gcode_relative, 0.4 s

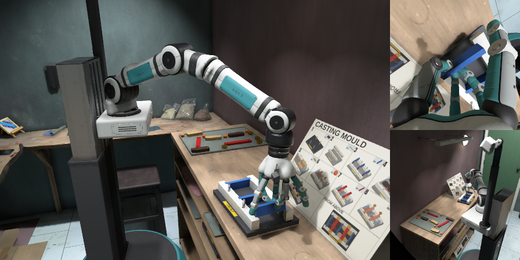R 570 -503 84, -6 -12 -99, -24 97 -10, 9, tips 0 -13 146, 90 -29 145, 8 10 147, -7 10 147, -89 -29 145. Base. Camera 295 -1234 584, 6 94 -33, 100 -7 -3

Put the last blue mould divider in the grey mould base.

G91 G1 X0.0 Y1.4 Z-4.1 A0.0 B0.0 C0.0 S0.0
